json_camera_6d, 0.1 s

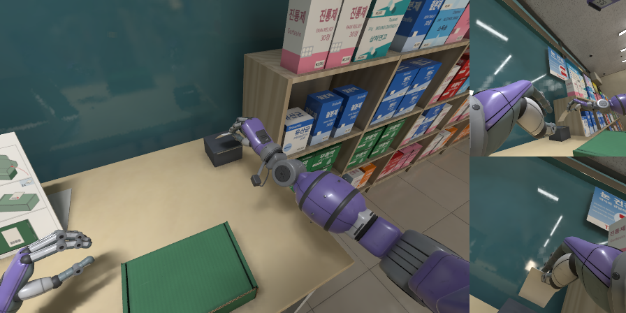R -1 -77 650, -54 -13 83, -21 -94 -28, 0, tips 15 41 124, 21 52 125, 4 52 125, -12 51 120. L -301 193 413, 74 -13 66, 3 99 16, 22, tips 15 -29 125, 21 -65 125, 4 -66 126, -12 -66 121. Base. Head -17 42. Camera 560, 0 -74 -67
{"right": {"position": [-0.001, -0.077, 0.650], "rotation": [-0.814, 0.324, -0.482, -0.208, -0.938, -0.279], "gripper": 0.000, "thumb": [0.015, 0.041, 0.124], "index": [0.021, 0.052, 0.125], "middle": [0.004, 0.052, 0.125], "ring": [-0.012, 0.051, 0.120]}, "left": {"position": [-0.301, 0.193, 0.413], "rotation": [0.668, 0.096, -0.738, 0.031, 0.987, 0.156], "gripper": 0.022, "thumb": [0.015, -0.029, 0.125], "index": [0.021, -0.065, 0.125], "middle": [0.004, -0.066, 0.126], "ring": [-0.012, -0.066, 0.121]}, "base": [0.000, 0.000, 0.000], "head": [-0.289, 0.733]}

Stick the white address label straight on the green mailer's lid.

{"right": {"position": [-0.002, -0.078, 0.649], "rotation": [-0.814, 0.324, -0.482, -0.207, -0.938, -0.279], "gripper": 0.000, "thumb": [0.016, 0.053, 0.120], "index": [0.020, 0.046, 0.123], "middle": [0.004, 0.049, 0.123], "ring": [-0.012, 0.051, 0.120]}, "left": {"position": [-0.301, 0.193, 0.413], "rotation": [0.668, 0.096, -0.738, 0.030, 0.987, 0.156], "gripper": 0.022, "thumb": [0.015, -0.029, 0.125], "index": [0.021, -0.065, 0.126], "middle": [0.004, -0.066, 0.126], "ring": [-0.012, -0.066, 0.121]}, "base": [0.000, 0.000, 0.000], "head": [-0.289, 0.733]}
